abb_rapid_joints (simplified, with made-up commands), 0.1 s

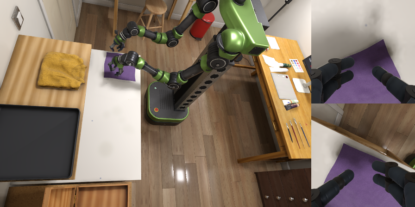R joints -12 14 100 9 -66 159, 628 -102 874, 19 -4 -98, -85 -51 -14, 28, tips 0 -23 145, 12 22 146, -12 22 147. L joints -12 14 100 8 -66 160, 631 101 874, 19 5 -98, 86 -50 14, 27, tips 0 23 146, 12 -22 146, -12 -22 147. Torso joints 593. Base. Camera 644 854 2041, -24 -40 -89, -97 3 25
T_ROB_R: MoveAbsJ [-11.8,13.6,100.4,9.3,-66.0,158.7], v10, fine, tool0;
T_ROB_R: g_MoveTo 27.6;
T_ROB_R: Set_thumb [0.0,-22.7,145.1];
T_ROB_R: Set_index [11.5,21.9,146.4];
T_ROB_R: Set_middle [-11.5,22.0,146.8];
T_ROB_L: MoveAbsJ [-12.1,14.0,100.0,8.2,-65.8,159.6], v10, fine, tool0;
T_ROB_L: g_MoveTo 27.2;
T_ROB_L: Set_thumb [0.0,22.6,145.7];
T_ROB_L: Set_index [11.5,-21.7,146.4];
T_ROB_L: Set_middle [-11.5,-21.7,146.5];
Set_torso [592.9];
Set_base [0.0,0.0,0.0];

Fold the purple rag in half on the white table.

T_ROB_R: MoveAbsJ [-11.5,20.1,90.6,7.1,-67.8,165.4], v400, fine, tool0;
T_ROB_R: g_MoveTo 27.5;
T_ROB_R: Set_thumb [0.0,-22.7,144.9];
T_ROB_R: Set_index [11.5,22.2,146.5];
T_ROB_R: Set_middle [-11.5,21.9,147.1];
T_ROB_L: MoveAbsJ [-11.5,20.4,90.1,6.5,-67.5,166.1], v400, fine, tool0;
T_ROB_L: g_MoveTo 27.3;
T_ROB_L: Set_thumb [0.0,22.9,145.7];
T_ROB_L: Set_index [11.5,-22.2,147.1];
T_ROB_L: Set_middle [-11.5,-22.2,147.2];
Set_base [-0.1,-0.1,0.0];
